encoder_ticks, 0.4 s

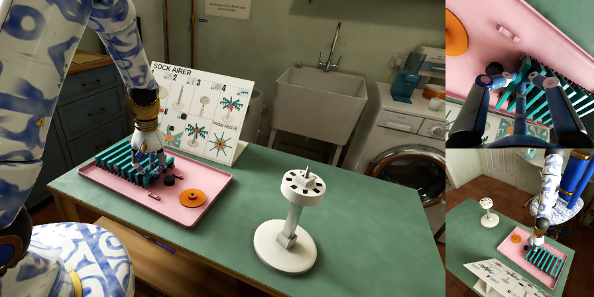R joints -23 31 16 113 -13 38 -63, 405 245 45, 0 0 -100, -34 94 0, 5, tips 0 -14 146, 5 7 144, -6 7 143. Torso joints 520. Camera 128 -316 514, 61 60 -53, 73 -68 8
1791,2400,2226,3334,1898,2477,1327,5,0,-14,146,5,7,144,-6,7,143,520

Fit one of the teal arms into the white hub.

1835,2329,2243,3322,1937,2562,1302,8,0,8,133,-11,-10,129,9,-8,130,520
